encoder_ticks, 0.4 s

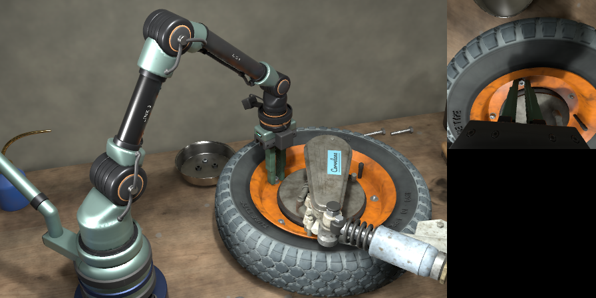R joints 14 26 107 46 98, 400 -98 92, 0 0 -100, 93 -37 0, 12. Camera -546 -686 971, 64 49 -58, 58 -82 -6
2205,2347,3269,2574,3165,12

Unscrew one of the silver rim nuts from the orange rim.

2205,2350,3264,2576,2736,7
